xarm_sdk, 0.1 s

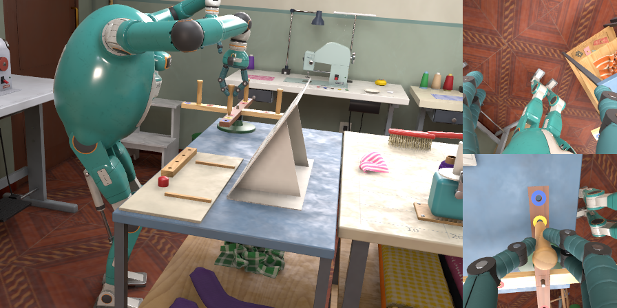R 420 -237 991, -5 2 -100, -96 28 6, 7, tips 0 -12 145, 12 12 146, -12 13 146. L 353 328 1076, 0 1 -100, 59 -81 -1, 126, tips 0 75 145, 12 -74 147, -12 -74 147. Base. Camera 280 -1950 1325, 9 95 -31, 100 -7 7
right.set_servo_cartesian([419.9, -236.8, 991.4, 176.7, 0.3, -106.3])
right.set_gripper_position(47)
right.move_thumb(0.0, -11.7, 144.8)
right.move_index(11.5, 11.7, 146.0)
right.move_middle(-11.5, 13.1, 146.2)
left.set_servo_cartesian([353.2, 328.0, 1076.4, -179.6, -0.1, 36.0])
left.set_gripper_position(850)
left.move_thumb(0.0, 75.1, 145.5)
left.move_index(11.5, -74.0, 146.6)
left.move_middle(-11.5, -74.0, 146.6)
base.move(0.0, 0.0, 0.0)

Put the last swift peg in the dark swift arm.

right.set_servo_cartesian([419.7, -236.9, 984.9, 176.7, 0.3, -106.3])
right.set_gripper_position(0)
right.move_thumb(0.0, -0.3, 140.0)
right.move_index(11.5, 3.3, 143.1)
right.move_middle(-11.5, 2.1, 142.2)
left.set_servo_cartesian([353.2, 327.9, 1076.4, -179.6, -0.1, 36.0])
base.move(0.0, 0.1, 0.0)
